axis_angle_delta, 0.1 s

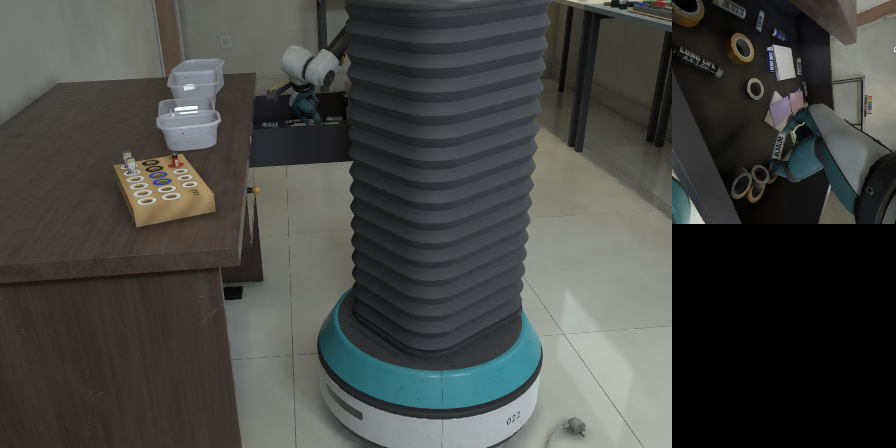R 4 -456 644, -47 17 -87, -10 -98 -14, 28, tips 15 19 124, 15 79 125, 7 45 63, -10 42 57, -22 41 51. Base. Camera 977 961 1141, -53 -73 -42, -80 60 -3

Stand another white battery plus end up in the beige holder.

position: 0.5 -0.3 1.6; rotation: 0.53 0.44 0.73 24.8; gripper: 1.3; thumb: 0.1 1.1 -0.2; index: 0.1 -1.2 -0.2; middle: 0.0 0.0 0.0; ring: -0.1 0.1 -0.1; little: 0.1 -0.1 0.1
base: 0.0 0.0 0.0
